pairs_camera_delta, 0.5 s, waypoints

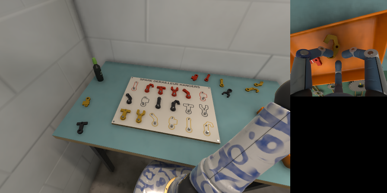R 600 140 548, 0 67 74, 77 -48 43, 26, tips 0 -23 131, 16 8 129, -20 10 133. Base. Camera 1510, 0 -67 -74

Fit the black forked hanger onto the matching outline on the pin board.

position x=+0 y=-34 z=-38 grip=+11 thumb thumb_x=+0 thumb_y=-4 thumb_z=+1 index index_x=+7 index_y=+5 index_z=+3 middle middle_x=-4 middle_y=+3 middle_z=+0 | base forward=+0 left=+0 turn_left=+0.0
